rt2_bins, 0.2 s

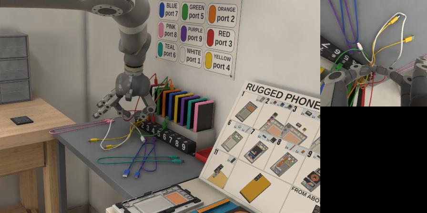R 667 -83 80, 23 20 -95, -46 89 7, 10, tips 0 -18 157, 30 118 163, 0 15 159, -30 121 160. Base. Camera -263 -810 473, 80 53 -29, 56 -83 4

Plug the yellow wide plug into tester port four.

0 130 125 119 131 124 123 242 128 130 128 128 129 128 128 128 128 128 128 128 128 128 128
